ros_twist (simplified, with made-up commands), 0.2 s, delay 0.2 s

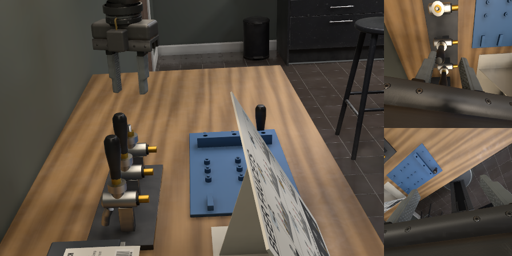R 456 20 511, 0 0 -100, 0 -100 0, 110. L 519 487 244, 1 1 -100, -100 -8 -1, 42. Camera 67 1291 552, 35 -85 -40, -93 -36 -5

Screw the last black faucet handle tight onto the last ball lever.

right_twist: {linear: {x: 0.000, y: 0.000, z: 0.000}, angular: {x: 0.00, y: 0.00, z: 0.00}}
right_gripper: {position: 0.110}
left_twist: {linear: {x: -0.102, y: -0.218, z: -0.031}, angular: {x: 0.00, y: -0.01, z: 0.64}}
left_gripper: {position: 0.042}
